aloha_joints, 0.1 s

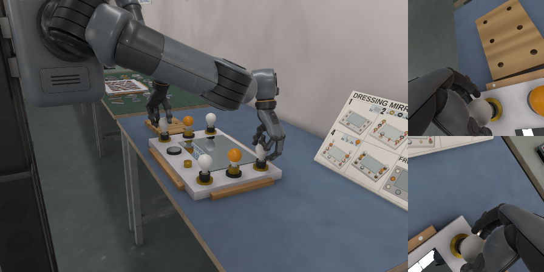R joints 58 35 -67 81 60 -93 128, 607 -117 103, -18 36 -91, 24 -89 -40, 54, tips 16 11 124, 27 82 125, 6 82 125, -13 40 66. L joints 111 68 -147 135 81 -49 -172, 393 259 110, 11 -37 -92, 38 -84 38, 54, tips 17 -11 124, 27 -82 125, 6 -82 125, -13 -40 66. Torso joints 738. Base. Camera 19 -869 507, 41 84 -36, 90 -44 1
[1.945, 1.184, -2.563, 2.348, 1.420, -0.859, -3.000, 0.56, 0.017, -0.011, 0.124, 0.027, -0.082, 0.125, 0.006, -0.082, 0.125, -0.013, -0.040, 0.066, 1.016, 0.618, -1.171, 1.411, 1.054, -1.626, 2.226, 0.56, 0.016, 0.011, 0.124, 0.027, 0.082, 0.125, 0.006, 0.082, 0.125, -0.013, 0.040, 0.066, 0.738, 0.000, 0.000, 0.000]

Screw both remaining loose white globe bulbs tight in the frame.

[1.949, 1.191, -2.563, 2.351, 1.430, -0.860, -3.011, 0.56, 0.017, -0.011, 0.124, 0.027, -0.082, 0.125, 0.006, -0.082, 0.125, -0.013, -0.040, 0.066, 1.024, 0.644, -1.201, 1.437, 1.027, -1.566, 1.987, 0.56, 0.016, 0.012, 0.124, 0.026, 0.081, 0.125, 0.006, 0.082, 0.125, -0.013, 0.040, 0.066, 0.738, 0.000, 0.000, 0.000]
